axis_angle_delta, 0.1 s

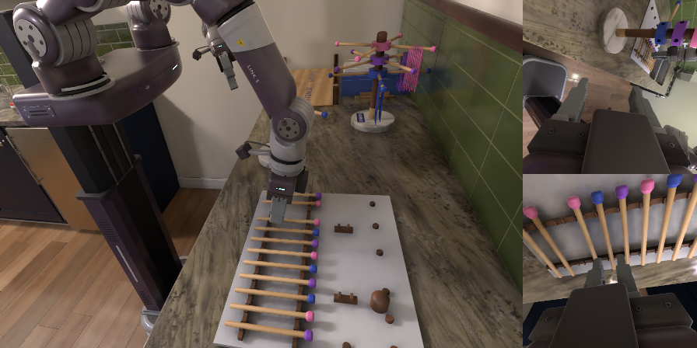R 460 -271 75, -19 2 -98, -7 -100 -1, 23. L 258 265 203, 37 -67 -64, 12 -66 75, 66. Base. Camera 537 -739 508, -18 80 -57, 98 14 -11

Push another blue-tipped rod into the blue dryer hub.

right position: 0.1 0.0 0.0; rotation: -0.87 -0.49 -0.07 0.4
left position: 0.0 0.1 0.0
base: 0.0 0.0 0.0
